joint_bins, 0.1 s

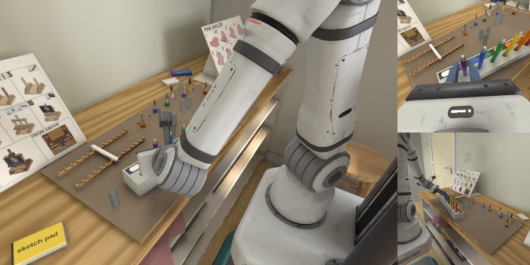R joints -54 12 138 -73 64 145, 416 158 107, 69 -51 -51, -59 -80 0, 24. Torso joints 345. Base. Camera 111 499 502, 38 -71 -59, -86 -50 5

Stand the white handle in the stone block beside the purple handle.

133 118 123 141 122 102 56 128 128 128 128
